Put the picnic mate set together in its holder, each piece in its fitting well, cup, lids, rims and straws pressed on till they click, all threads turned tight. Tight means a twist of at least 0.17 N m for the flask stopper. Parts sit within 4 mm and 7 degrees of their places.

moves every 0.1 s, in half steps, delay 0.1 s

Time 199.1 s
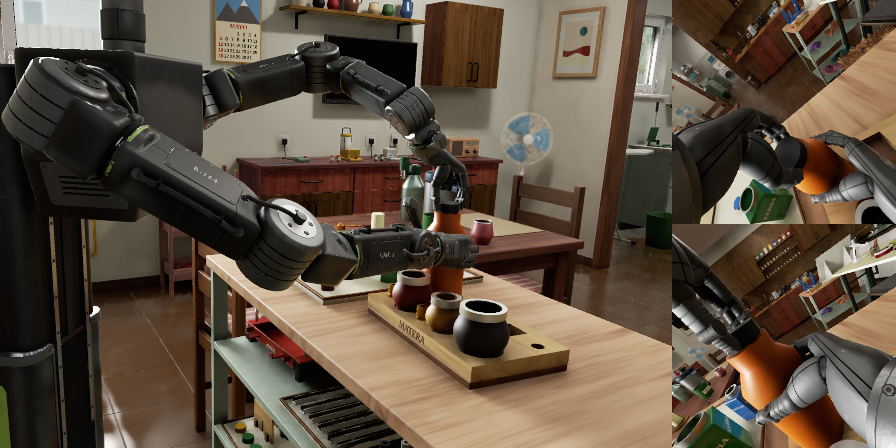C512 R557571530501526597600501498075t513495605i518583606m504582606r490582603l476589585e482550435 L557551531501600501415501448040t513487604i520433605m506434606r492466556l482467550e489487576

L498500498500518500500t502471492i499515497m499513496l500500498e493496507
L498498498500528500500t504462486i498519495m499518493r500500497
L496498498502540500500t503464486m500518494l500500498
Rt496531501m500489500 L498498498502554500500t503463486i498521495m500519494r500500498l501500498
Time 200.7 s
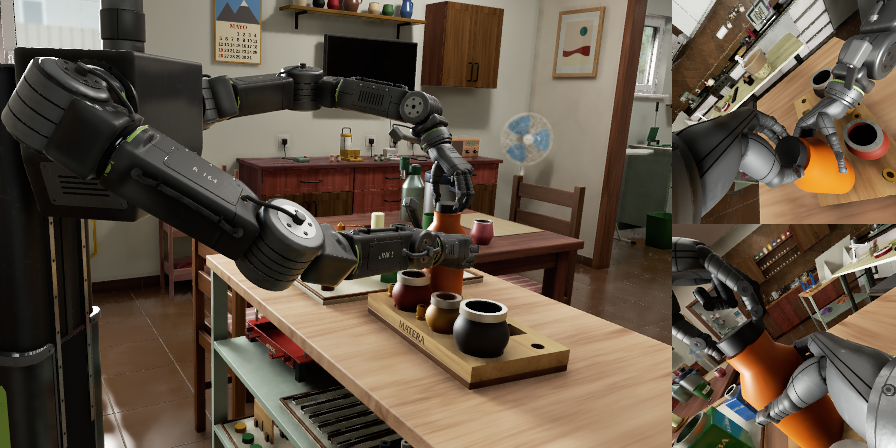C512 R557571530502526597600501498075t513494605i518582606m504582606r490582603l476589585e482550435 L557552532501600502447499585036t516484604i520435605m504436605r492466548l482466543e482500588

L496500496500602502500
R496498498500500500500 L496498498500482500500t495464485
Lt490464485i500522494m502516494r500499500
Ri499484501m500492500 L492498499t487464485
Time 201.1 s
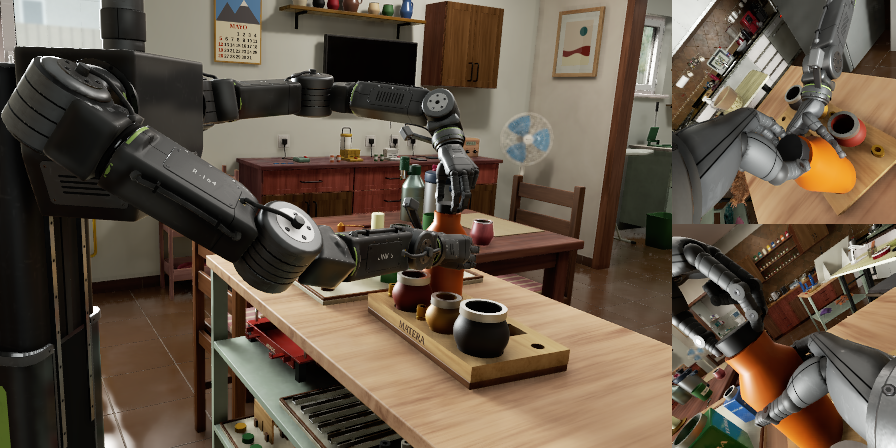C512 R558571530503526597600501497075t513493604i518581606m504581606r490581603l476589585e481551436 L558552532501600502462498592035t521483604i518434605m504437605r491465547l482465543e484501586

hold
hold
R498498498500500500500 Lt493464486
hold
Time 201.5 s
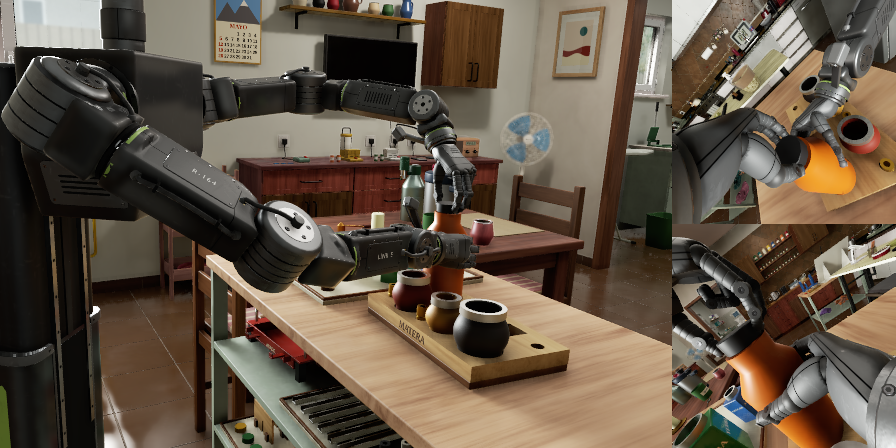C512 R557571530502526597600501497075t512494604i518581606m504581606r490581603l476589585e481550435 L557552532501600501451499587036t517484604i520435605m505436605r491464547l482465543e483500588

R496498498
hold
hold
Rt498518502i500491501m500495500r500497501 Lt496479494i499512498m501511497
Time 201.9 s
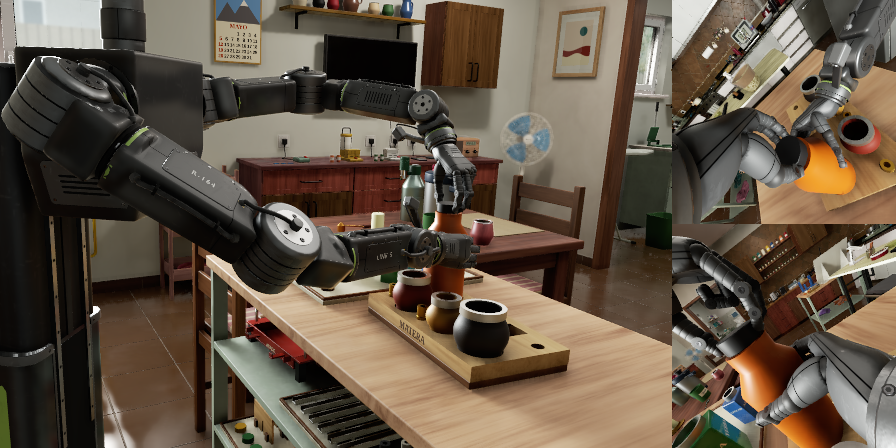C512 R558571530503526596600501496075t512494604i518581606m504581606r490581603l476589585e481551436 L557552532501600501450499587036t515484605i520435605m505436605r491464547l482465543e483500588

R492500497502496500500t500502500i500499500m500499500r500499500 L494500498502504500500t500498500i500501500m500501500
R492500499502496502500t500499500i500501500m500501500r500501500l500501499 Lt500501500i500499500m500499500
R490498495t500498500i500501500m500501500r500501500l500502499 Lt500501500i500499500m500499500
R491494481t499499500i499502500m500502500r500502500l500503498 L496500500500504500500t499501500i500498500m500498500
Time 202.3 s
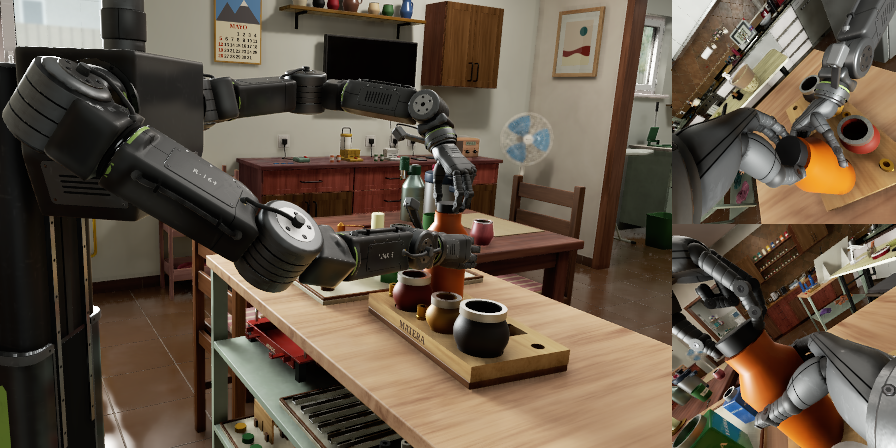C512 R558571530502526597600502497079t513491604i518583606m504583606r490583603l476590584e481550436 L557552532501600502451499587040t517486605i520433605m504435605r491464547l482465543e483500588

R493488461500498500500t499500500i499502500m500503500r500503500l500503498 L496496498500504500500t499502500i500498500m500497500
R493480437t500495497i499508497m499510498r500509498l500507494e505498432 L496480498t498510499i500492500m501492500r500501502l500500501
R493474417t500493496i500510495m499512496r500511496e505494412 L496460500t498513500i500485500m501485500r500501503l500502504
R492470403i500508496m499509496l500505496e504488400 L491434511500498500500t498515500i500482499m501482500r500503504l500501503
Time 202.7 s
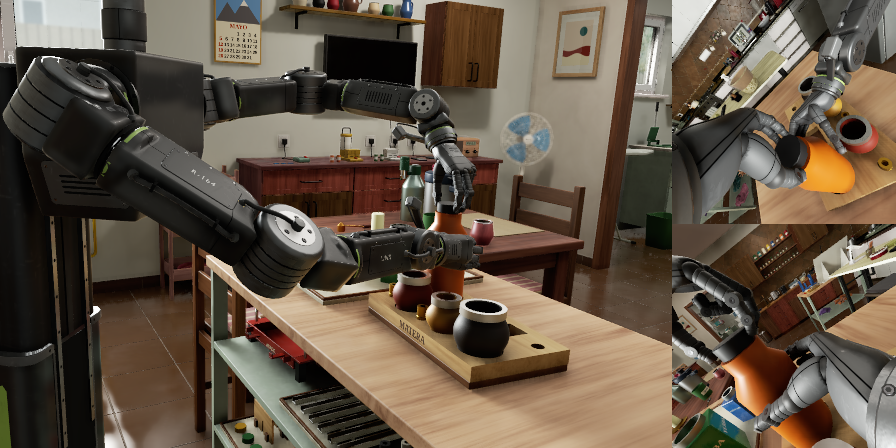C512 R558570525502526597600502498081t513488603i518588605m504589605r490589602l476594581e482551431 L557551532501600502453499588050t515491604i520428605m505429605r492465548l481465544e483500588

R488470395498500500500i500507496l500502498e499484394 L483422531500494500500t498511500i500488499m500488500r500501505l501502504
R475468390492500499500i500504497l500499500e483496390 L469444564500486500500i500497500m500496500l501501503
R457466386484502501500l500498501e467508387 L456478593500480500500i500503501m500502500
R441464381476504502500t501500500i500503498r500501500 L447514616500474502500m500502500r500500502
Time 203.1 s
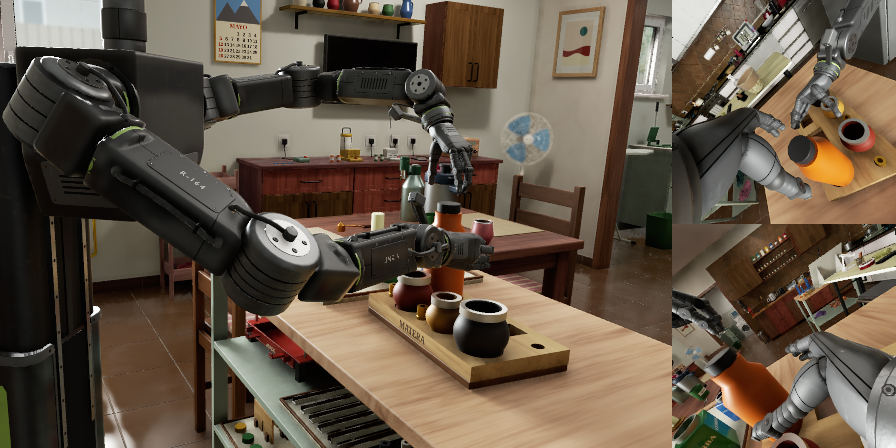C512 R555565507502529596600502497081t512483600i517592603m503595602r490595599l477594581e479551411 L554541539501600502448499585077t513505604i520414605m505416605r492466553l482467548e476498592

R432462376470506504500i500503498l499500500 L444536624498474502500r500500502l500500502
R428462370466506503500t500500501i500503498 L442548624498472502500i500501500
R427460366465506505500i500503498e456460374 L444556622500474500500l500500501
R427462364465504505500i500503498e454444376 L447562616500474500500
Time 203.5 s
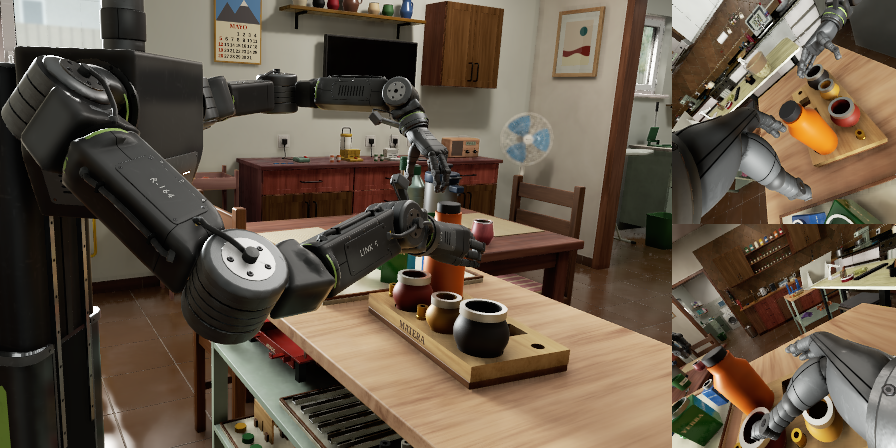C512 R547561490505542590600503493081t513483600i517592603m503595602r490596599l476593582e474551397 L547546556500600500438500578075t513505604i520417606m505417605r492466555l482467550e466502599

R425460366465504505500i500503498e451434382 L451566606500478500500
R425462366465504505500i501504498e445430389 L461566581500482502500
R424462368465506505500t500500499e438426395 L474564554
R427462366465506505500 L484548527
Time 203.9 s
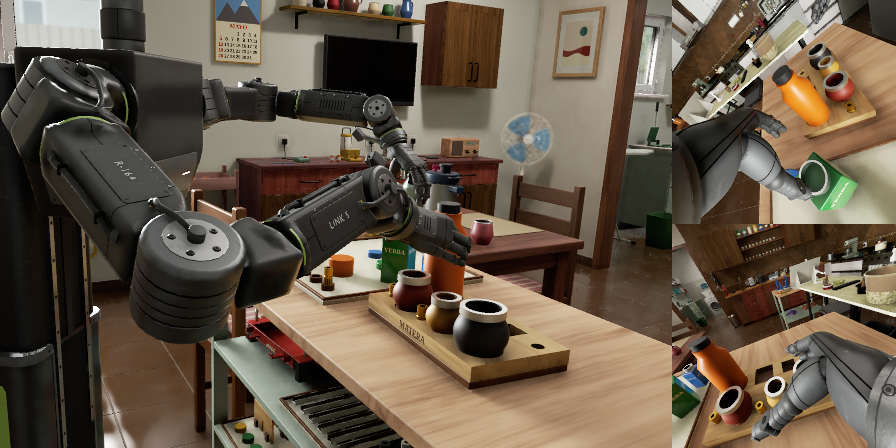C512 R534555467507560580599504489081t513483601i518592603m503595602r490596599l476593582e463540374 L540557573500600500429500570075t513505604i520417606m505417605r492466555l482467550e453508605

R427462366465506505500 L493532511
R427462366465504507500i500503498l500501499 L496516504500498500500
R427462366463504507500i500503498
R426462368463504507500i500503498
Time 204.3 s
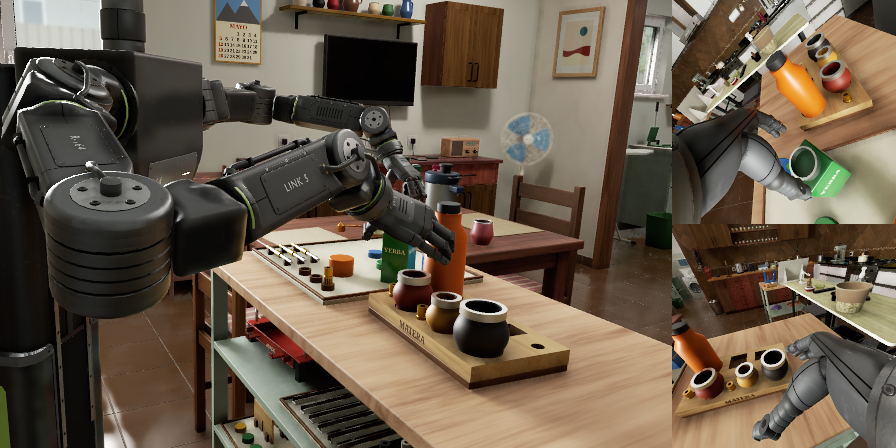C512 R524550447507573568599505485081t513483600i518592603m503595602r490596599l476592583e451529361 L539562574499600500428500569075t513505604i520417606m505417605r492466555l482467550e452509606

R426462368463506505500i500503498l500501499
R426464368465506505500i500503498
R428462368465506505500i500503498
R428464368465506507500
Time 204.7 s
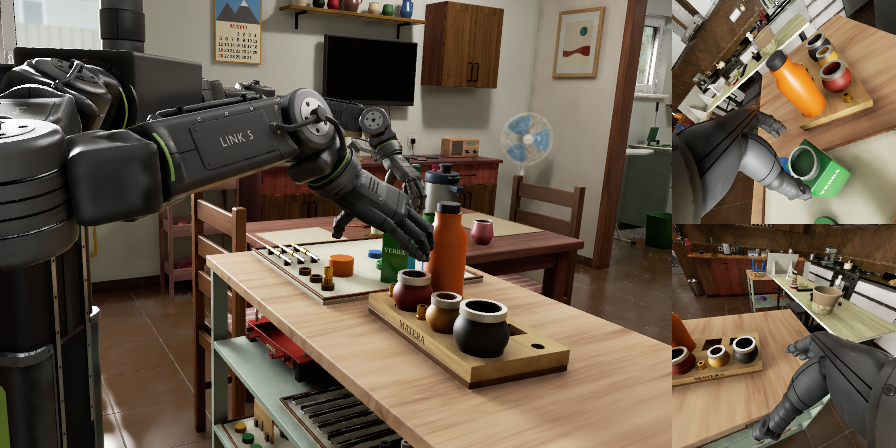C512 R513545426507585553598504480081t513483600i518592603m503595602r490596599l477591584e434518353 L539562574500600500428500569075t513505604i520417606m505417605r492466555l482467550e452509606

R428462368465506507500
R426464368463506507500
R426462368465506505500
R426464368465506505500
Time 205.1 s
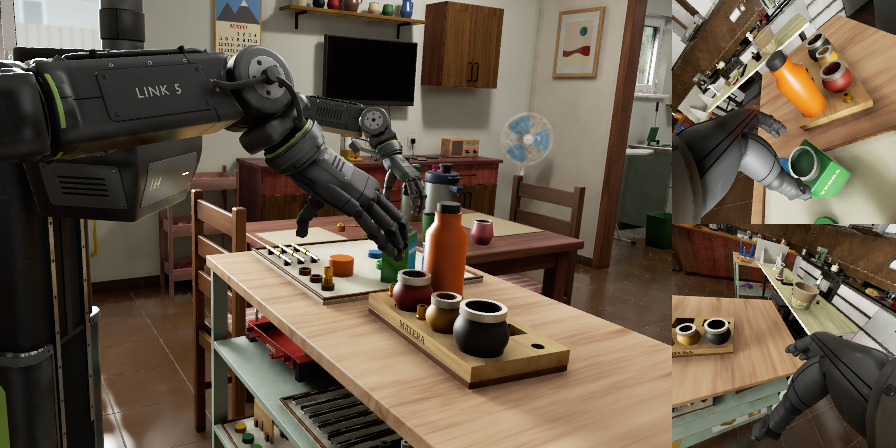C512 R503540409506592538597503477081t513483600i518591603m503595602r490596599l477591584e421511350 L539562574500600500428500569075t513505604i520417606m505417605r492466555l482467550e452509606

R428462368465506505500
R428464368465506505500e388458523
R430464370465506505500e395466528
R432466376465506505500
